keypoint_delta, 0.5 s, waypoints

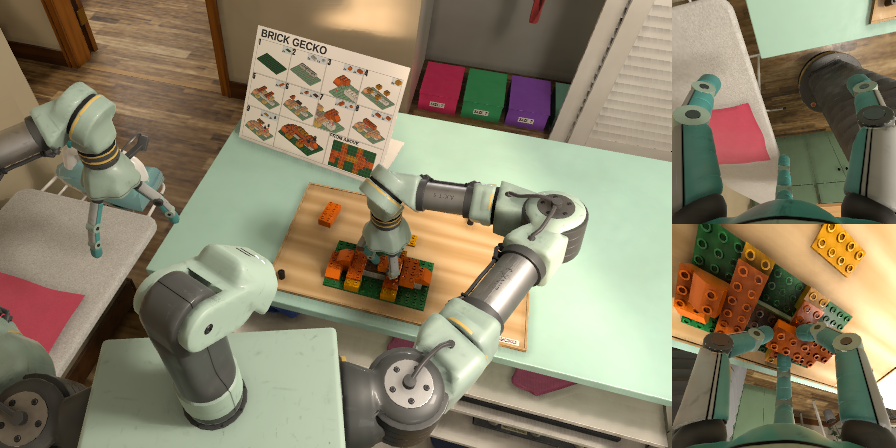R 122 904 669, 10 99 7, 96 -8 -28, 31, tips 0 -22 145, 21 12 146, -21 12 146. L -370 735 636, 0 100 0, 100 0 7, 142, tips 0 82 147, 71 -41 147, -71 -41 147. Base. Camera 970, 1 76 65, 100 -2 0

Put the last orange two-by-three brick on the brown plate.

R509503506506500490478504499t500507497i482494493m517495493 L500500500
